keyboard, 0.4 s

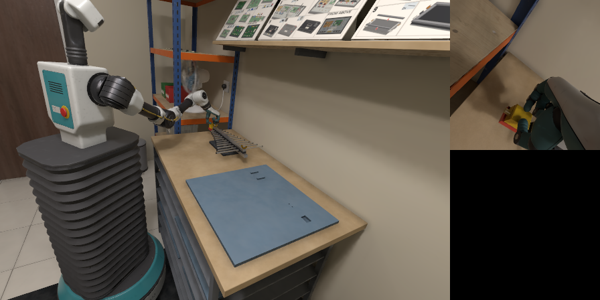R -46 457 1376, 0 100 0, 88 -1 47, 5, tips 18 31 107, 18 59 108, 6 43 74, -10 40 66, -21 39 60. Base. Camera 542, 4 42 91, 100 -9 0

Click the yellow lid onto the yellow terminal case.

> f7 x5 thumb 0 3 -1 index 1 -5 -1
